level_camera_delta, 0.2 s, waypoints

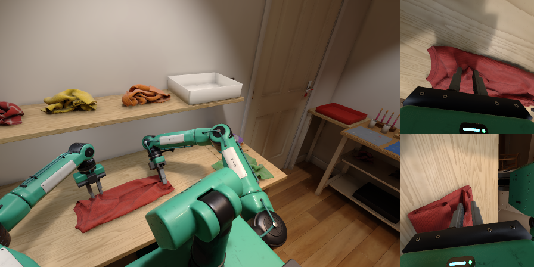R -133 719 735, 38 71 -59, 38 -71 -60, 17. L -414 706 631, 16 98 -13, 72 -2 69, 24. Base. Camera 757, 3 51 86, 100 -7 0

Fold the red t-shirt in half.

R493485509507495506500 L493488498508503498500 B500500500
